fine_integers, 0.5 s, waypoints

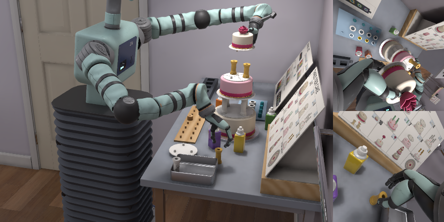R 563 -208 80, 0 0 -100, 97 -24 0, 37, tips 13 15 105, 18 64 105, 4 64 105. L 566 252 366, -27 -96 5, 1 5 100, 54, tips 13 -9 105, 18 -76 106, 4 -75 105. Base. Camera 838 -1638 813, -30 87 -39, 95 32 0
56255,-20774,8007,24708,19332,11,3676,1273,1469,10459,1753,6413,10544,379,6397,10487,56608,25245,36616,15069,-2122,-2216,5431,1276,-852,10496,1803,-7554,10643,352,-7532,10531,0,0,0

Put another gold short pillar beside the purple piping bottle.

56077,-8605,23875,21264,23105,-45,3624,1292,1434,10459,1749,6387,10542,383,6407,10482,56602,25287,36656,15040,-2115,-2218,3982,1339,-3549,9999,1740,-6027,10602,416,-6092,10340,1,-2,1
